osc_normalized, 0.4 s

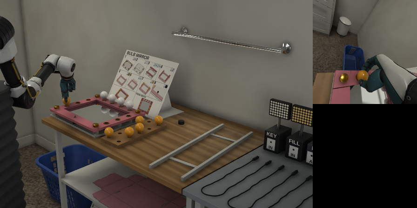R 554 -134 83, -1 0 -100, 87 50 -1, 27, tips 15 25 124, 24 65 125, 6 68 126, -10 43 55, -22 42 50. Base. Camera -1273 -1165 779, 90 27 -34, 29 -96 -1

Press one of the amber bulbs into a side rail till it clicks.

[-0.002, 0.001, 0.002, 0.000, 0.000, 0.000, 0.24, -0.017, -0.216, 0.064, 0.012, 0.127, 0.032, 0.005, 0.138, 0.044, 0.000, 0.000, 0.000, 0.000, 0.000, 0.000, 0.000, 0.000, 0.000]
